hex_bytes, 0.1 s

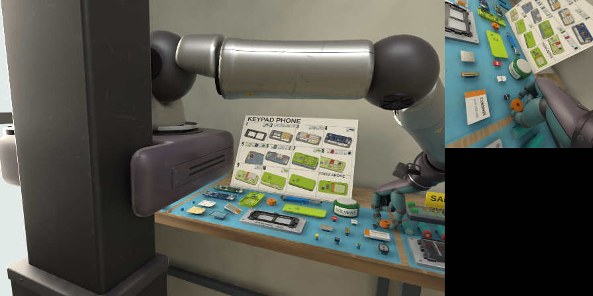R 437 314 704, 0 100 0, -34 0 94, 11, tips 14 29 124, 16 66 125, 6 44 67, -10 40 59, -21 40 54. Base. Camera 1130, 0 17 99, 100 -2 0

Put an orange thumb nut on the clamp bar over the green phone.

8018007E1800800800FFF800800800800800800800800800800800800800800800800800800
